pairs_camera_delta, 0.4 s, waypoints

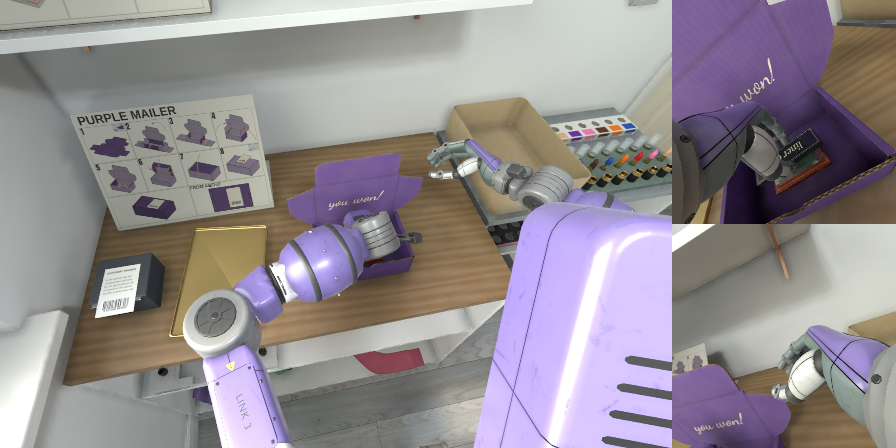R 220 -130 739, -84 16 52, 9 -90 42, 26, tips 15 27 125, 21 67 126, 4 68 125, -13 67 121. L 65 46 808, 0 58 82, 20 80 -56, 25, tips 15 -25 125, 21 -66 125, 4 -65 125, -13 -64 122. Base. Camera 1548, 0 -57 -82

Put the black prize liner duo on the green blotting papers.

R: position x=+0 y=+0 z=+0 grip=-1 thumb thumb_x=+0 thumb_y=+0 thumb_z=+0 ring ring_x=+0 ring_y=+0 ring_z=+0 | L: position x=+0 y=+2 z=+4 rotation rx=+0.2 ry=+0.0 rz=-0.1 grip=-15 thumb thumb_x=-2 thumb_y=-13 thumb_z=-3 index index_x=+0 index_y=+5 index_z=-1 middle middle_x=+0 middle_y=+4 middle_z=-1 ring ring_x=+0 ring_y=+3 ring_z=-1 | base forward=+0 left=+0 turn_left=+0.0
